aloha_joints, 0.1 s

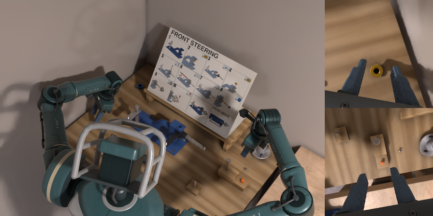R joints 124 50 -115 93 -62 84 -41, 483 -249 232, 3 18 -98, 98 -20 0, 38. L joints 98 46 -119 71 -85 94 161, 481 414 41, -32 28 -90, 67 75 0, 42. Torso joints 374. Base. Camera -497 -378 1533, 59 28 -76, 46 -89 2
[1.702, 0.799, -2.080, 1.234, -1.483, 1.634, 2.803, 0.38, 2.172, 0.879, -2.009, 1.624, -1.080, 1.461, -0.710, 0.35, 0.374, 0.000, 0.000, 0.000]

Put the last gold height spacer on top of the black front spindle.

[1.701, 0.800, -2.080, 1.236, -1.484, 1.632, 2.802, 0.38, 2.172, 0.878, -2.009, 1.623, -1.080, 1.461, -0.709, 0.35, 0.374, 0.000, 0.000, 0.000]
